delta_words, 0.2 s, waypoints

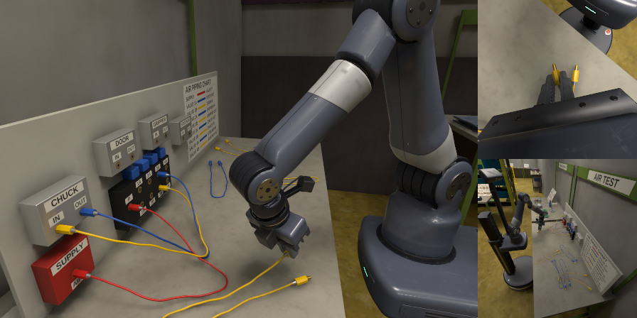R 104 392 483, 35 88 31, 69 -2 -72, 13. Base. Camera 458, 0 37 93, 100 0 0

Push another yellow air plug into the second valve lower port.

R left 25 up 20 away 18 tipnear 8 ccw 11 tipleft 6 close 12 B500500500
